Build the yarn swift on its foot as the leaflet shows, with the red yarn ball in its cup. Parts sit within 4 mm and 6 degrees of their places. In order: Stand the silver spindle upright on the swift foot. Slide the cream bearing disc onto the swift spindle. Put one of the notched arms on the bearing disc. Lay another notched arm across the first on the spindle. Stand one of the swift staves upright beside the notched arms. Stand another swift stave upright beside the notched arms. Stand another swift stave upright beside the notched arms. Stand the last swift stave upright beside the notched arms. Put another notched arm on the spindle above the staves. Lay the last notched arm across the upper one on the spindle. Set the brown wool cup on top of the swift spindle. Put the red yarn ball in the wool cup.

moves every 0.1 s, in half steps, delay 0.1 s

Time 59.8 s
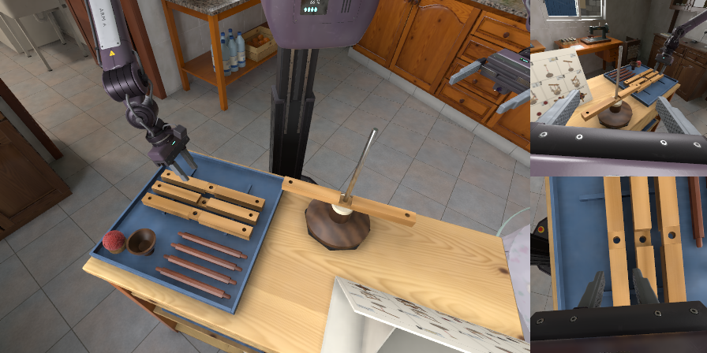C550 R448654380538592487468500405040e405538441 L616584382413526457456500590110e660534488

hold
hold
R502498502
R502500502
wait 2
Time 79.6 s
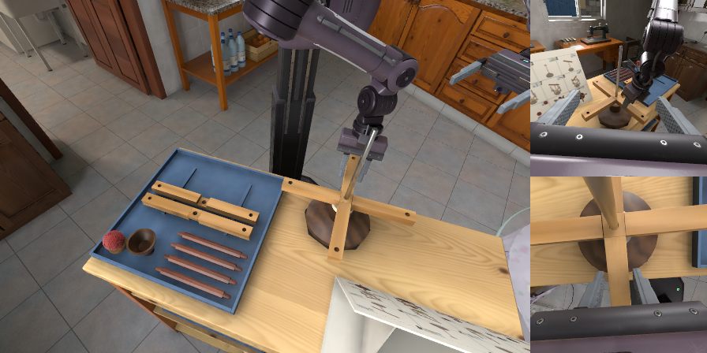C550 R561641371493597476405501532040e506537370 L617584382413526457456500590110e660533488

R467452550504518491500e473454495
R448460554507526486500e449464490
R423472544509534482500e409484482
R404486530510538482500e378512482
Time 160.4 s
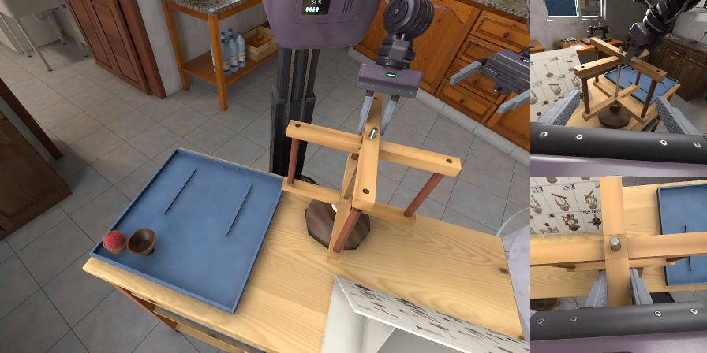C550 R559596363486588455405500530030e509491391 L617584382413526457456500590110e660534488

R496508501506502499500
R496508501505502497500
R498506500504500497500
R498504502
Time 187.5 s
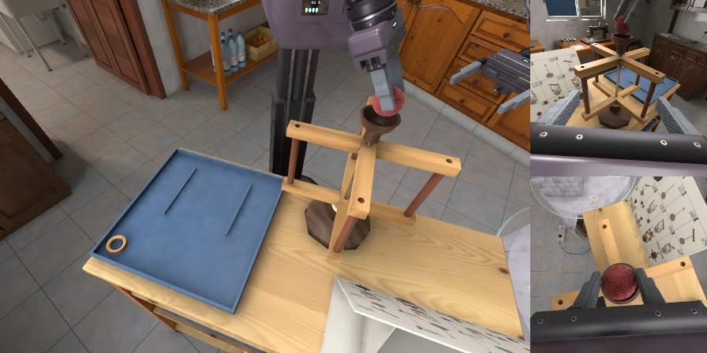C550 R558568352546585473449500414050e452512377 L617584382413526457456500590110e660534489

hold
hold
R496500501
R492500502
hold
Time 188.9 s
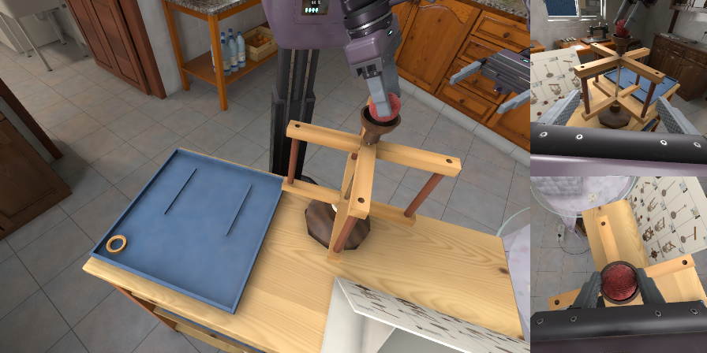C550 R558571352546585473449500414050e452514376 L617584382413526457456500590110e660534489

R498516502
R498512502
R496508503
R496504503
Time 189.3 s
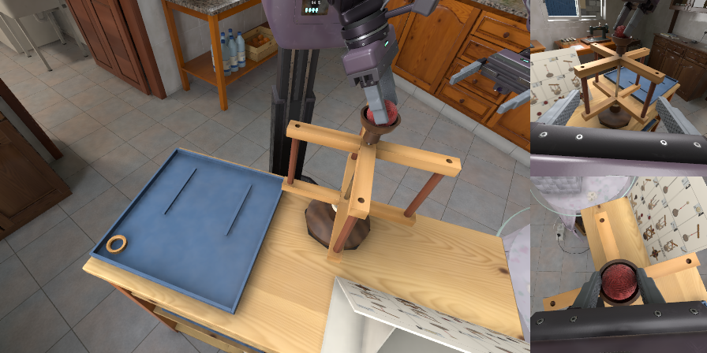C550 R558575352546585473449500414050e452515376 L617584382413526457456500590110e660534489

hold
hold
hold
R496500503500500500516
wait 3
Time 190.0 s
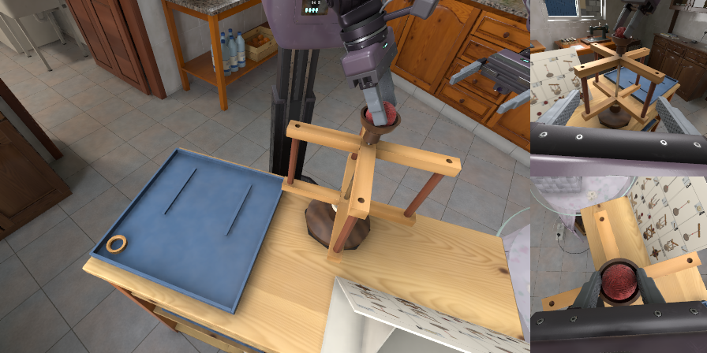C550 R558576352546585473449500414050e452516376 L617584382413526457456500590110e660534489

hold
hold
hold
R498498500
hold
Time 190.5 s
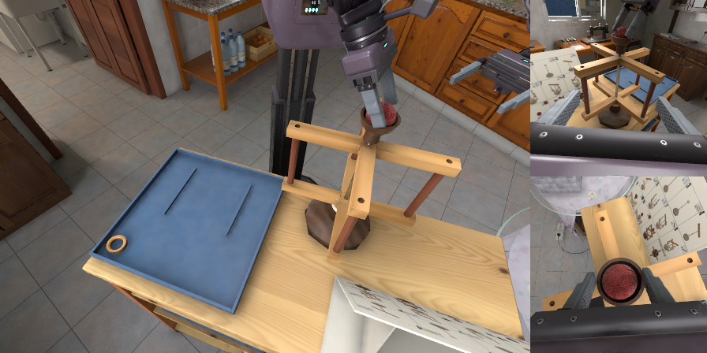C550 R558576352546585473449500414066e452516376 L617584382413526457456500590110e660534489

hold
hold
R495492505
R491484506
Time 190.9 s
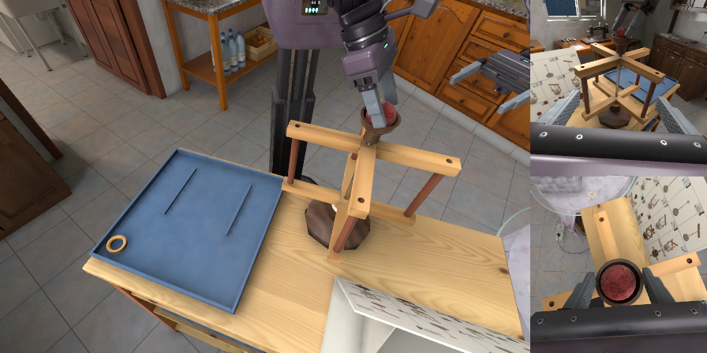C550 R558576352546585473449500414066e452516376 L617584382413526457456500590110e660534488

R487474509
R484462510498500498500
R472456514
R457454519499498496500
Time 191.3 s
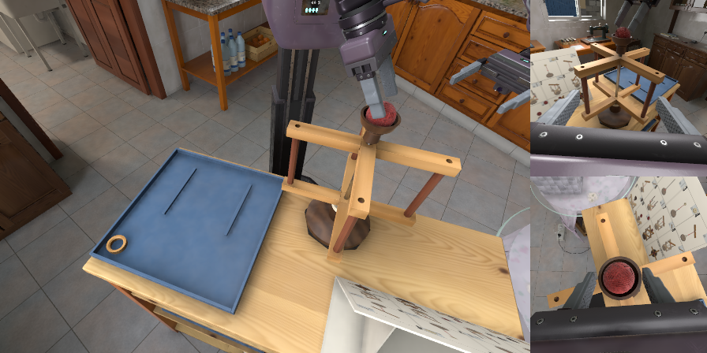C550 R556570353546584472449500414066e449514377 L617584382413526457456500590110e660534489

R443458522496496493500
R430464525496496491500e421512551
R418472527494494489500
R416476528494494489500
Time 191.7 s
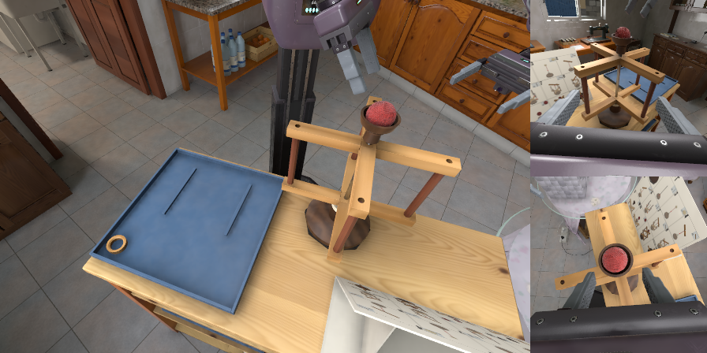C550 R544561357551581471450500413066e435515386 L617584382413526457456500590110e660534489

R426482526496494491500
R439486521496496491500
R460490514497498495500
R475494509499498496500
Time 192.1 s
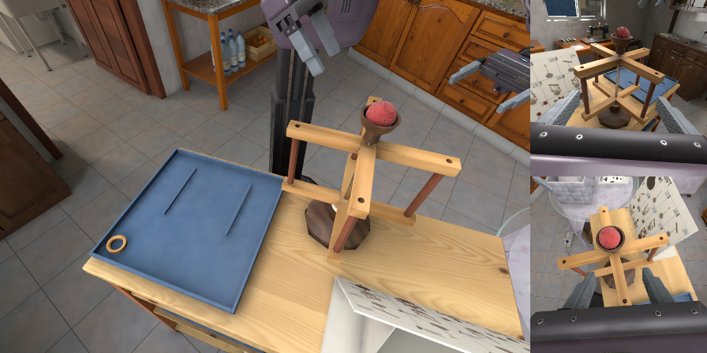C550 R527557363558575470454500411066e418524403 L616584382413526457456500590110e660534488

R489496504500498498500
hold
hold
hold
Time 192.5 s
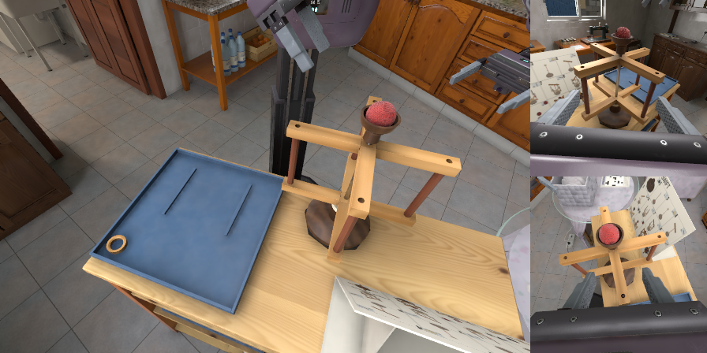C550 R524556364560574470455500411066e415526407 L617584382413526457456500590110e660534488

hold
hold
hold
hold
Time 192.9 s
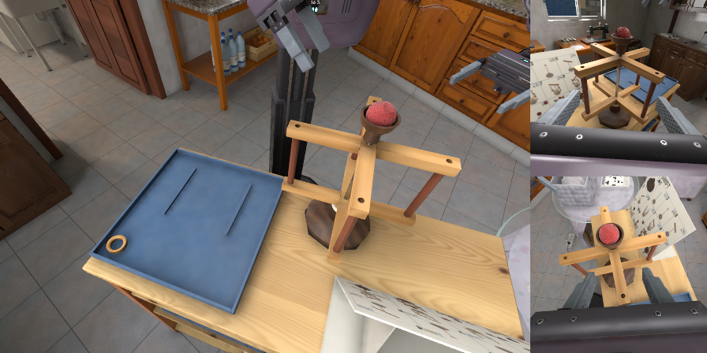C550 R524556364560574470455500411066e415526407 L617584382413526457456500590110e660534488

hold
hold
hold
hold
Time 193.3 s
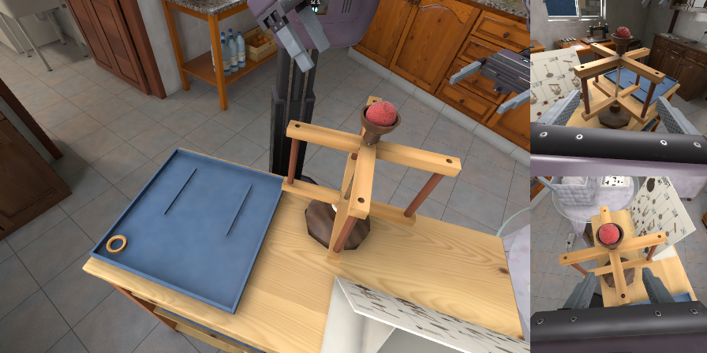C550 R524556363560574470455500411066e415526407 L617584382413526457456500590110e660534488

done
